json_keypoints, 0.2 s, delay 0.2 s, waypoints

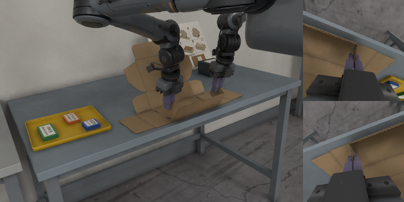R 438 -133 849, 24 7 -97, 14 98 10, 6. L 433 119 847, 23 -6 -97, -15 98 -10, 6. Base. Camera -378 683 1264, 79 -48 -37, -54 -84 -6
{"right": {"points": [409.8, -141.0, 965.7, 436.5, -145.8, 848.0, 440.2, -119.9, 850.8]}, "left": {"points": [405.4, 126.5, 963.5, 431.4, 131.8, 845.7, 435.4, 105.7, 848.4]}, "base": [0.0, 0.0, 0.000]}

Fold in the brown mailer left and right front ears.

{"right": {"points": [404.9, -125.6, 963.9, 434.3, -130.2, 847.0, 431.4, -106.1, 847.8]}, "left": {"points": [404.5, 112.9, 963.6, 433.6, 117.6, 846.7, 430.5, 93.3, 847.5]}, "base": [0.0, -0.2, 0.000]}
